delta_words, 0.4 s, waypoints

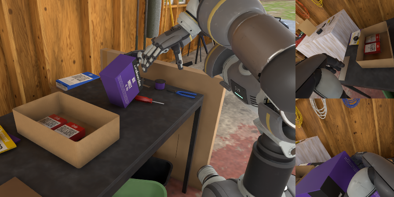R -74 356 1124, -49 52 -70, -83 -2 56, 81, tips 12 -8 103, 16 99 97, 2 98 101, -12 98 97, -23 93 82. L 52 196 606, 0 100 7, 99 -1 12, 81, tips 13 10 103, 18 -89 104, 3 -90 105, -11 -90 102, -24 -88 86. Camera 1366, 2 44 90, 100 -6 0

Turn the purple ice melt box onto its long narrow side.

R left 33 up 14 near 53 tipaway 15 tipright 9 close 2t503530502i501487505m501484503r501494502l500500500 L left 55 down 30 away 37 tipaway 4 cw 5 tipleft 1
